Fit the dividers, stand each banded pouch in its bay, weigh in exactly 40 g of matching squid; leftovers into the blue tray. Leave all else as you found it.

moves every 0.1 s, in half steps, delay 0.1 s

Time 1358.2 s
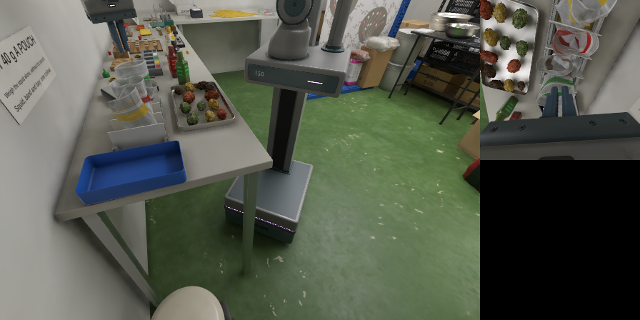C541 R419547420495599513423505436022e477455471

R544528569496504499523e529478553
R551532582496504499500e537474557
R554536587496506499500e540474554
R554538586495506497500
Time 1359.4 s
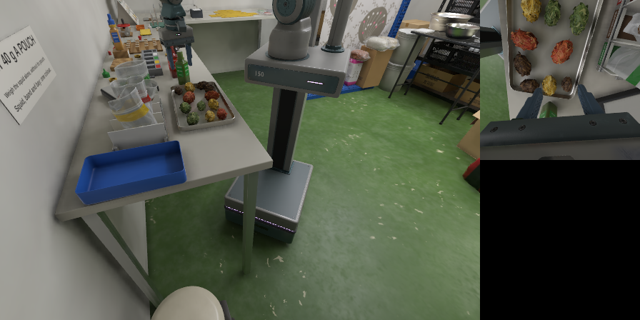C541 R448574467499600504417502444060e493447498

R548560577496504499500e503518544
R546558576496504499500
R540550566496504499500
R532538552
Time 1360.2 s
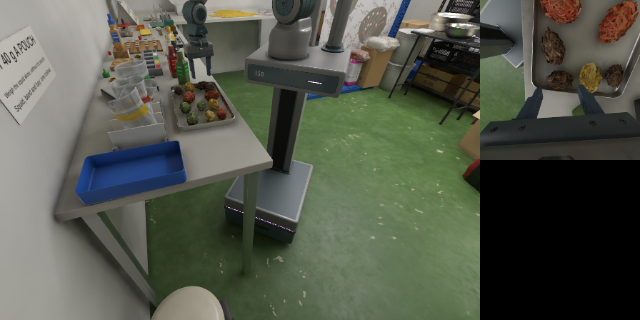C541 R461590487500600500415500448060e494452509

R501502498
R501524496e478516498
R502548492500498500500e457530489
R502560492e447536482
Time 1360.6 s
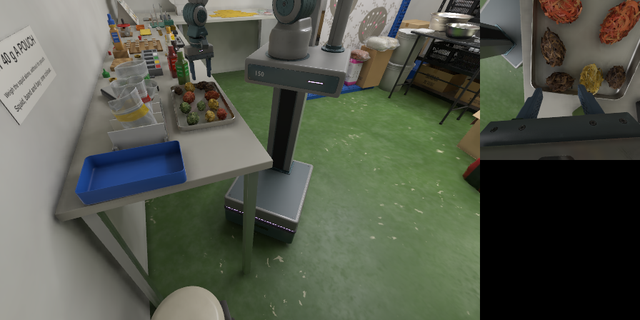C541 R461593487500600500415500448060e492453508

R501554496
R502534499
hold
hold
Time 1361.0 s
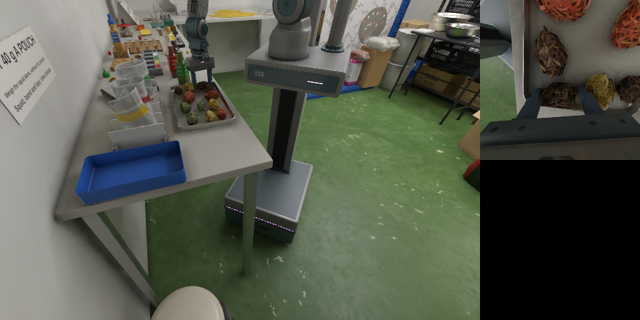C541 R462602486500600500415500447060e483460505

R499498502500500500488
hold
hold
R500500500500500500497
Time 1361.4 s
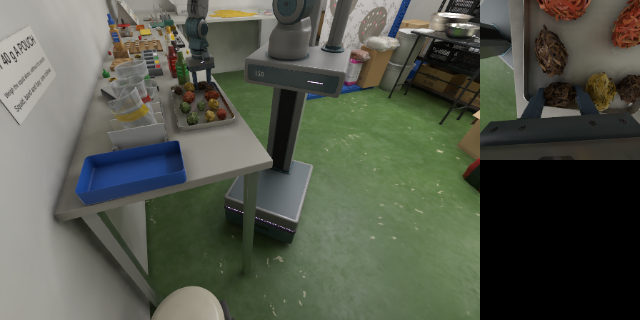C541 R461602486500600500415500447050e483460505

R501500498
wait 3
R499468502
R494438500
R469420500500506500500e559462528
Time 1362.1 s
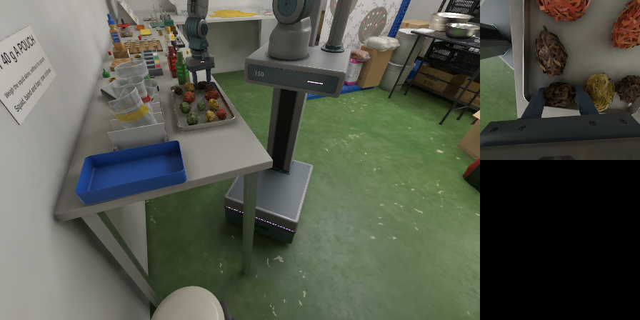C541 R461600486500600500415500447049e484459505

R441426497500514500500e542480528
R412438496500520500500e517498521
R403452493500522500500
R397458492498522499500
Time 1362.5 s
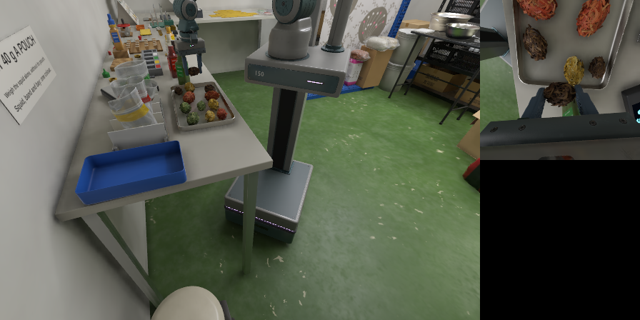C541 R451585486500600501411500454049e493454510

R394462493498522499500
R392470494500522500500e462534496
R390480494500522500500e453542492
R390496494500524500500e443552487
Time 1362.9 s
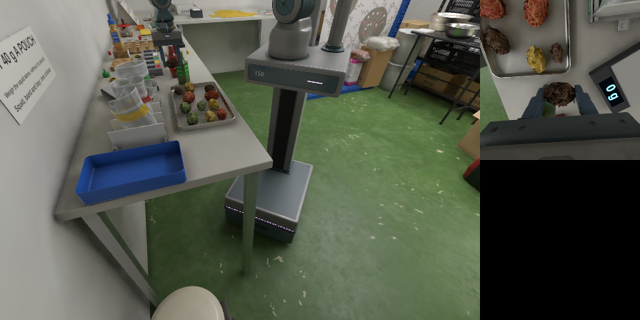C541 R429578484500600500405500469049e487458510

R390508494501524502500e439558482
R390518494501524502500
R389520496501522502500
R389520496500522500500
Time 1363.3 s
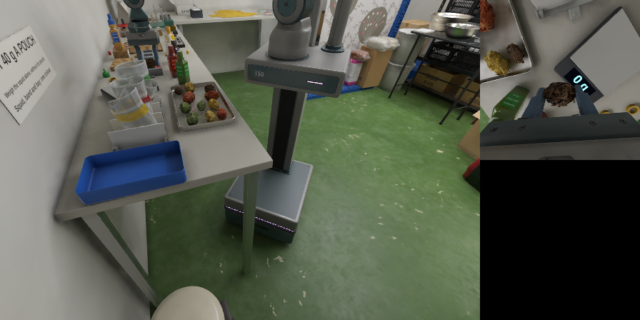C541 R406578483500600500401500485049e475470506

R394520493500522500500e439586465
R408518495499520502500
R428514498501516502500
R459506500501510502500
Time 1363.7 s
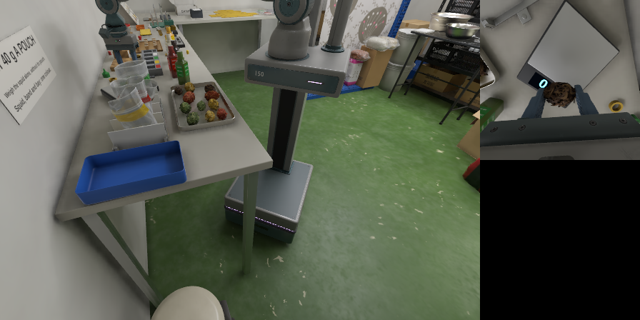C541 R385582482501600500400501500049e463487499

R484502498
hold
R501500502
R500504500
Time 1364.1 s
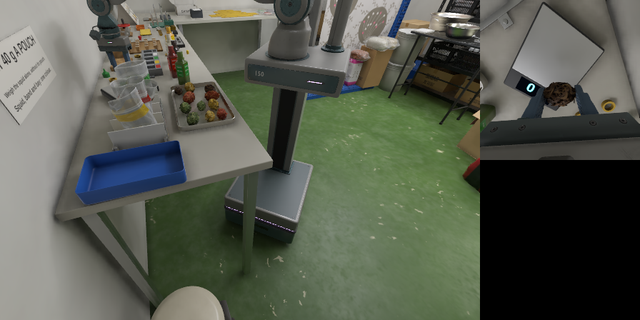C541 R380583481500600500400500504049e460492496

R503520490
R506540479
R505556481
R500554492500500500512
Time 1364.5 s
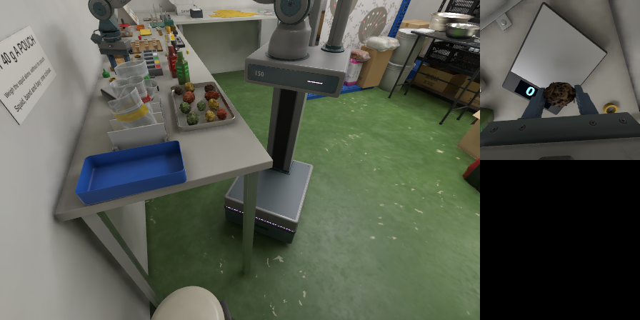C541 R380587480500600500400500504049e459493495

R500536500
hold
hold
hold
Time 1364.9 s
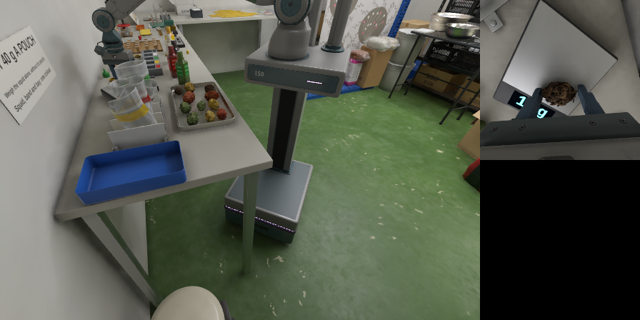C541 R380595479500600500400500504061e458497494

R500500500
hold
hold
R502466501e508482508
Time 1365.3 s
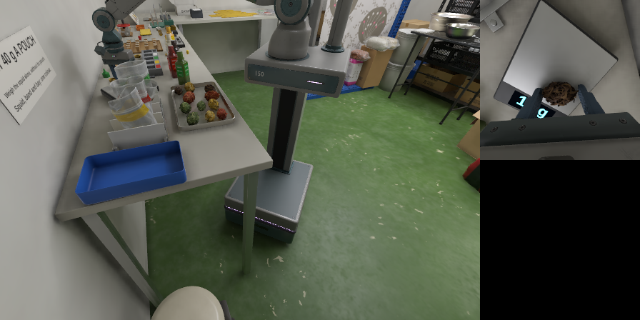C541 R380595479500600500400500504061e458497494

R508436500500498500500
R540432498500490500500
R578458496500480500500
R605482494500472500500e553414541
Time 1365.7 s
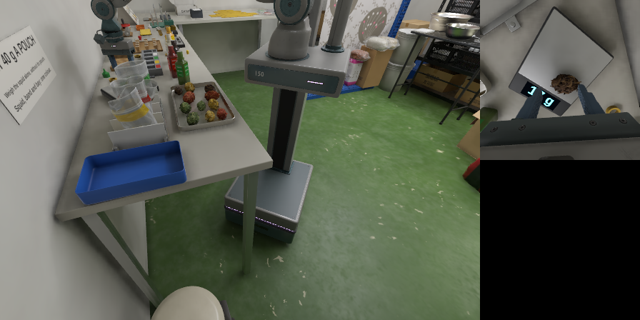C541 R383586478500600500400500502061e461490497

R615498495500470500486e554424539
R619508494500470500500e552434530
R618510492500470500500e550440521
R618510492501470498500e547446517
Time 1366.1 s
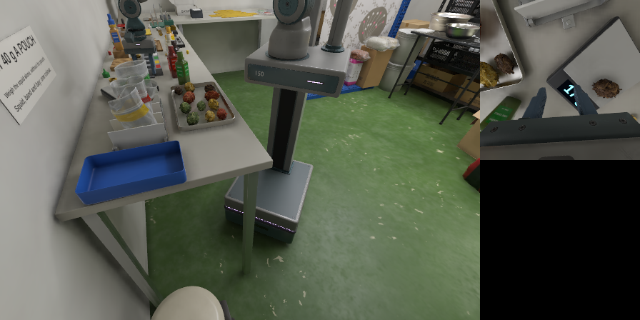C541 R409584477499600501402499479047e472473504

R617510494501470498500e545450510
R617512494501470498500e542452505
R620510492501470498500e541456500
R620510492499470498500
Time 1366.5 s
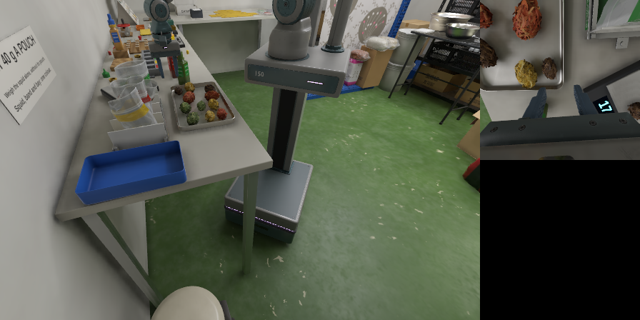C541 R433586476499600501409500459047e481462506

R617510494499470498500
R617510494500470500500
R614510493500470500500e526462472
R601508493501474498500e519472474
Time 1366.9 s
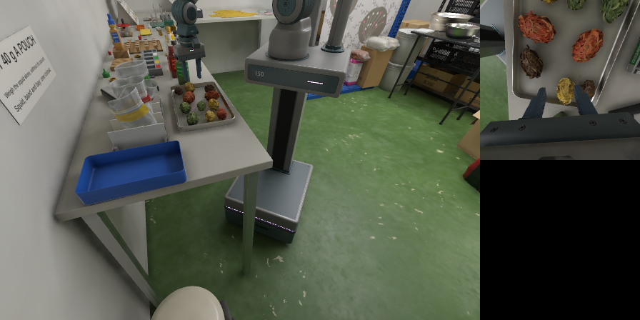C541 R457588475499600500420499441047e489453503

R580508496501480498500e512480476
R546504498500488500500e505488481
hold
hold
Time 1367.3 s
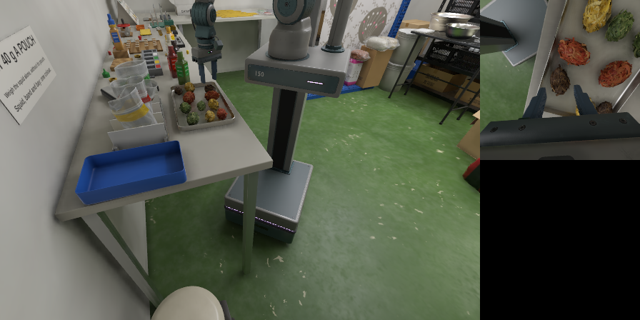C541 R471589474499600500427499431047e492448497

hold
hold
hold
R499508498509502490500
R495514495518502480500
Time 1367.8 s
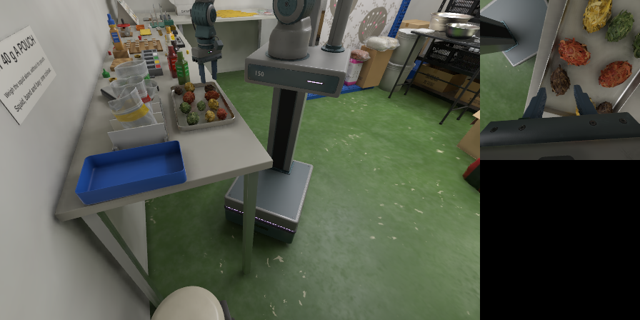C541 R471589474499600500427500431047e492448497

R494516492523502475500
R496514493523502477500
R499520496520502478500
R502528499517502482500e453546490
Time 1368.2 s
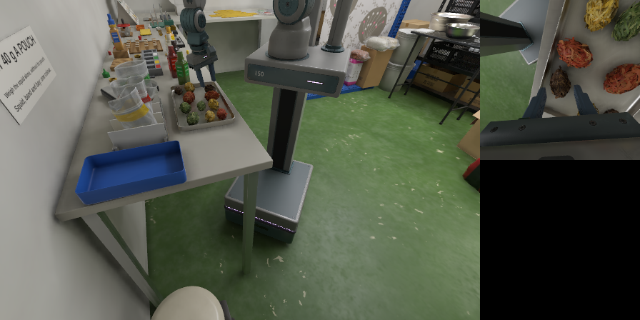C541 R470592473514598514428520434047e483455495

R505538505
R508540508
R509528506500500500500
hold
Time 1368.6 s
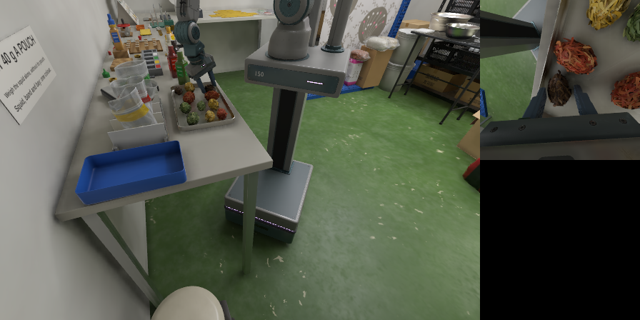C541 R471599474522595521429531436047e475463493

R500502500
R500502500500500500486
hold
hold
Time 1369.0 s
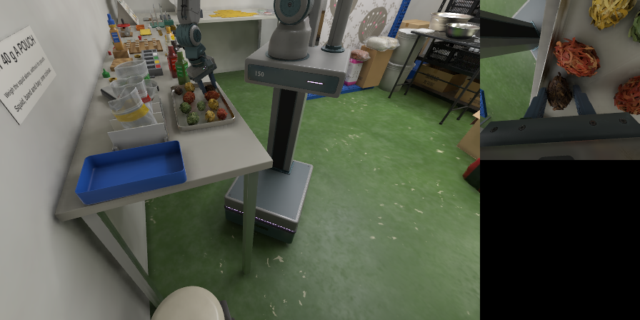C541 R472600474522595521430531436044e474464493

R500502500500500500496
hold
R499502502
hold
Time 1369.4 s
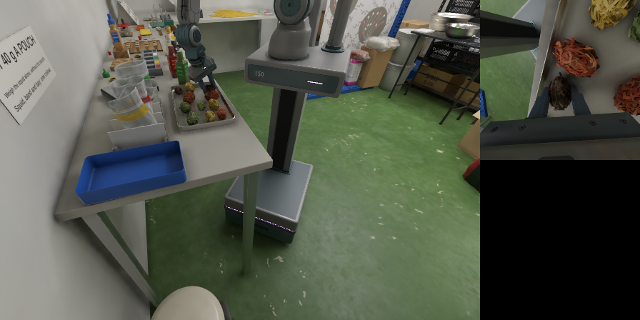C541 R472600474523595521430531436034e474464493

hold
R499466502
R491434502499498502500e546450512
R461420498497490503500e551450518
R426432491493480504500e535472517
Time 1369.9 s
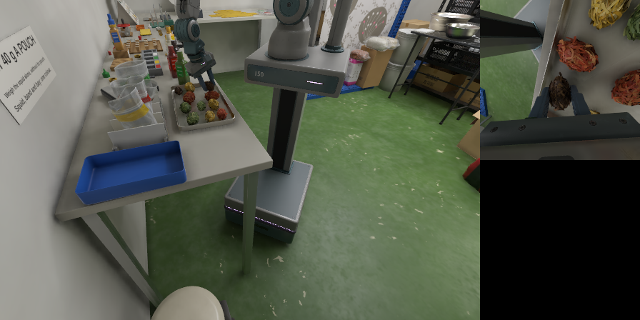C541 R471594474522595521430531436034e478459494

R394450487491474504500e512494516
R384462484490470506500e494512515
R382470484490468506500e484522514
R380470483490468508500e480528513
